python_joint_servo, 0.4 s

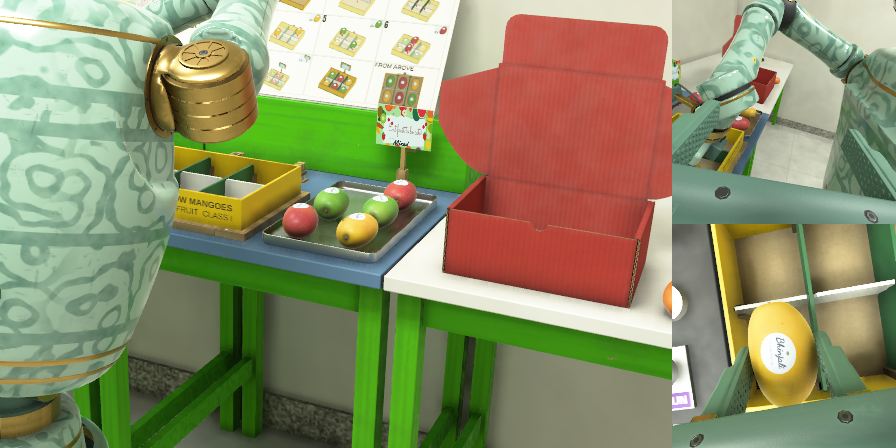R joints 127 -4 -117 96 -115 77 83, 514 61 889, 41 -3 -91, -6 -100 0, 53. L joints 31 42 22 134 -76 93 -54, 346 195 1117, 1 -100 -7, -100 -1 0, 110. Torso joints 217. Base. Camera -939 -695 1334, 91 25 -34, 28 -96 4
right.servo_j([2.223, -0.077, -2.038, 1.673, -2.010, 1.339, 1.449])
right.gripper.move(0.053)
left.servo_j([0.544, 0.728, 0.386, 2.337, -1.331, 1.631, -0.938])
left.gripper.move(0.110)
torso.move(0.217)
base.move(0.000, 0.000, 0.000)

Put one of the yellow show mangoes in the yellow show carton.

right.servo_j([2.217, -0.119, -2.023, 1.643, -2.004, 1.369, 1.499])
right.gripper.move(0.049)
